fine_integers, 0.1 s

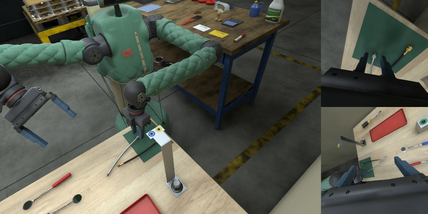R 718 -559 268, 55 35 -76, -3 -90 -43, 110. L 705 -319 30, 3 -17 -98, 97 23 -1, 36. Camera 1215 -494 671, -62 37 -69, 59 80 -10
71821,-55865,26812,-26062,2086,-7689,11000,70472,-31892,2991,18674,23526,-1713,3597

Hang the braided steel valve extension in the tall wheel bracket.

71795,-55869,26831,-26061,2087,-7691,11000,70486,-32019,1895,18667,23522,-1697,3597
